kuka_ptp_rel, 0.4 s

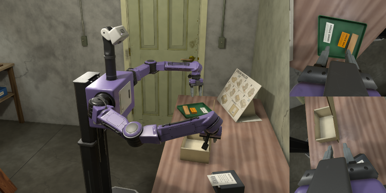R joints 79 37 121 55 -34 -115 -31, 635 -215 1033, -3 64 -77, 100 1 -3, 35. L joints 99 81 80 78 -47 -104 -33, 491 545 950, 7 -15 -99, -88 -47 1, 53. Torso joints 736. Base. Camera 670 -1407 1736, -27 89 -38, 96 28 -3

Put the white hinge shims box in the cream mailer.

R: PTP_REL {A1 -0.01, A2 0.04, A3 0.00, A4 0.08, A5 0.00, A6 0.02, A7 0.02}
L: PTP_REL {A1 -5.77, A2 -10.84, A3 -2.54, A4 -12.12, A5 -0.65, A6 8.30, A7 -8.93}
L: GRIP(49.3)
